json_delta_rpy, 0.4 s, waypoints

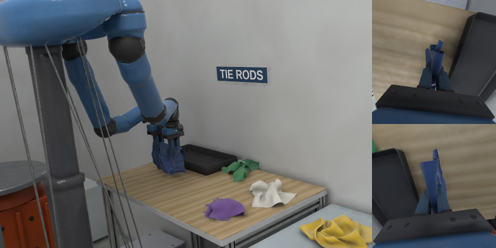R 492 172 979, 0 0 -100, -100 1 0, 19. L 492 303 980, 0 0 -100, 100 -1 0, 16. Base. Camera -632 -1452 1544, 58 78 -22, 79 -61 -9

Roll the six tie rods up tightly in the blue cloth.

{"right": {"position": {"x": -27.7, "y": 0.2, "z": -17.0}, "rotation": {"roll": -0.1, "pitch": 0.1, "yaw": 0.0}, "grip": 0.14}, "left": {"position": {"x": -27.3, "y": -0.1, "z": -16.8}, "rotation": {"roll": 0.0, "pitch": 0.0, "yaw": 0.4}, "grip": 0.11}}
